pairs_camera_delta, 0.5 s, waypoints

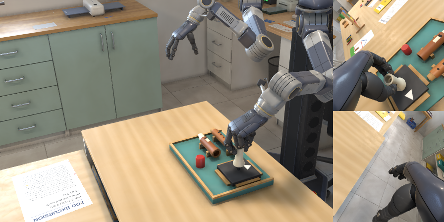R 72 -239 1665, 6 88 47, -93 22 -30, 96, tips 15 -12 123, 21 106 124, 4 106 125, -13 107 122, -28 104 102. L 222 114 1197, 4 87 50, 99 -11 12, 19, tips 15 -30 124, 24 -64 125, 6 -65 125, -10 -42 56, -22 -42 51. Base. Camera 1585, -5 -88 -47

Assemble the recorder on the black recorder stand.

R: position x=+0 y=+0 z=+0 rotation rx=-0.1 ry=+0.0 rz=+0.0 | L: position x=+1 y=+19 z=+11 rotation rx=-0.1 ry=+0.0 rz=+0.0 grip=-15 thumb thumb_x=+1 thumb_y=-12 thumb_z=-3 index index_x=-1 index_y=+6 index_z=-1 middle middle_x=+0 middle_y=+6 middle_z=-2 ring ring_x=+0 ring_y=+0 ring_z=+0 little little_x=+1 little_y=+1 little_z=+1 | base forward=+0 left=+0 turn_left=+0.0
